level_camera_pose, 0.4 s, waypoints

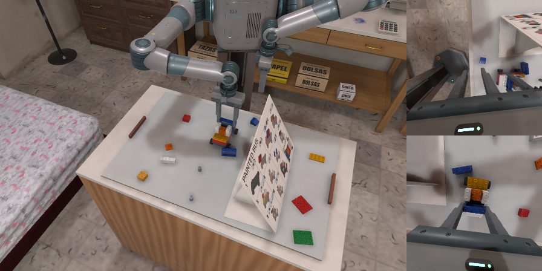R 84 918 889, 0 100 0, -91 0 40, 63. L 242 816 1005, 0 100 0, -29 0 -96, 41. Base. Camera 1876, -2 75 66, 100 2 0
R521730472500600500409500540063 L561704501500600500471500404041 B500500500

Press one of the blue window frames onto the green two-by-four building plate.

R521730472500600500409500540073
